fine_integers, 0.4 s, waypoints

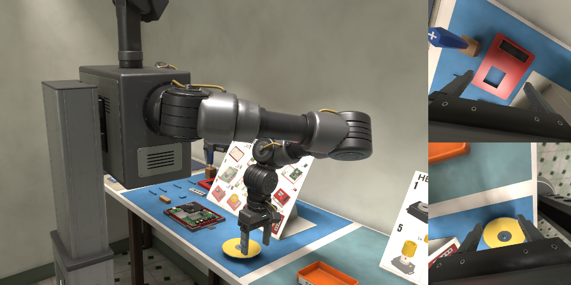R 326 -205 55, 0 5 -100, -100 -9 0, 76. L 581 377 102, 13 3 -99, 31 -95 1, 110. Base. Camera -322 -976 622, 53 81 -25, 84 -54 1
32558,-20517,5471,-22923,20907,573,7578,58100,37678,10208,-30818,-4979,-2175,11000,0,0,0

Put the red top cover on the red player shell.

32566,-20508,5443,-22924,20910,592,7578,65289,37349,7026,-31286,-489,-2774,11000,-16,0,-5
